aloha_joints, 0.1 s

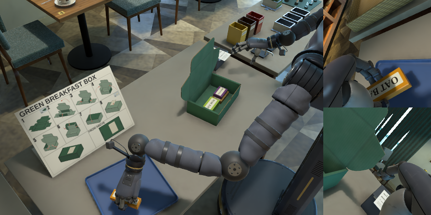R joints -3 80 -44 133 -36 -29 96, 405 -232 149, 43 20 -88, 79 38 48, 96, tips 16 -12 123, 24 105 124, 7 106 125, -10 40 66, -21 39 60. L joints 15 46 5 70 5 -91 85, 428 677 76, 0 0 -100, 24 -97 0, 32, tips 15 -22 124, 24 -69 126, 6 -70 125, -10 -42 56, -22 -41 51. Torso joints 760. Base. Camera 37 1020 1071, 39 -57 -72, -82 -57 0
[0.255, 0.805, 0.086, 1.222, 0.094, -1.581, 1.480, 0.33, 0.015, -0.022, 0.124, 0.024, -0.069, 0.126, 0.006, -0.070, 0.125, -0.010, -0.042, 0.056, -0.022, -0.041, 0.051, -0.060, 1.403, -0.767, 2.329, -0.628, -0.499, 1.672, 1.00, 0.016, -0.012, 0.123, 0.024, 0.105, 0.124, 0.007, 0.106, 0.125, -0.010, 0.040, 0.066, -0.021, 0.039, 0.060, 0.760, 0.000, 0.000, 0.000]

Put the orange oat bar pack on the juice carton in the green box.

[0.156, 0.813, 0.114, 1.436, 0.132, -1.653, 1.436, 0.18, 0.016, -0.034, 0.122, 0.023, -0.063, 0.124, 0.006, -0.065, 0.123, -0.010, -0.042, 0.056, -0.021, -0.041, 0.052, -0.061, 1.403, -0.766, 2.328, -0.630, -0.499, 1.674, 1.00, 0.016, -0.012, 0.123, 0.024, 0.106, 0.124, 0.007, 0.106, 0.125, -0.010, 0.040, 0.066, -0.021, 0.039, 0.060, 0.760, 0.000, 0.000, 0.000]
